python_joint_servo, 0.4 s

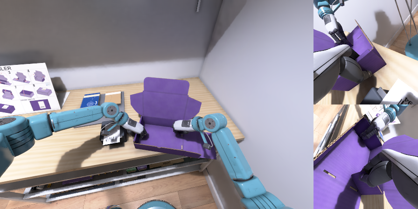R joints 17 13 -15 105 42 -76 -55, 463 -115 849, 25 0 -97, 30 95 8, 0, tips 17 40 123, 20 52 125, 5 49 124. L joints 68 36 -90 85 102 -48 -60, 443 104 828, 0 0 -100, 9 100 0, 3, tips 14 -40 123, 16 -57 124, 4 -59 124. Torso joints 340. Base. Head 0 46. Camera 138 3 1397, 70 0 -72, 0 -100 0
right.servo_j([0.295, 0.230, -0.269, 1.837, 0.728, -1.328, -0.965])
right.gripper.move(0.000)
right.move_thumb(0.017, 0.040, 0.123)
right.move_index(0.020, 0.052, 0.125)
right.move_middle(0.005, 0.049, 0.124)
left.servo_j([1.191, 0.633, -1.575, 1.487, 1.777, -0.841, -1.048])
left.gripper.move(0.003)
left.move_thumb(0.014, -0.040, 0.123)
left.move_index(0.016, -0.057, 0.124)
left.move_middle(0.004, -0.059, 0.124)
torso.move(0.340)
base.move(0.000, 0.000, 0.000)
head.move(0.001, 0.802)

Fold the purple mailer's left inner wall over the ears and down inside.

right.servo_j([0.294, 0.229, -0.271, 1.827, 0.730, -1.323, -0.973])
right.move_thumb(0.019, 0.070, 0.108)
right.move_index(0.019, 0.031, 0.114)
right.move_middle(0.005, 0.042, 0.119)
left.servo_j([1.193, 0.632, -1.576, 1.487, 1.774, -0.840, -1.043])
left.gripper.move(0.000)
left.move_thumb(0.019, -0.069, 0.108)
left.move_index(0.019, -0.039, 0.117)
left.move_middle(0.005, -0.049, 0.120)
base.move(0.000, -0.001, 0.000)
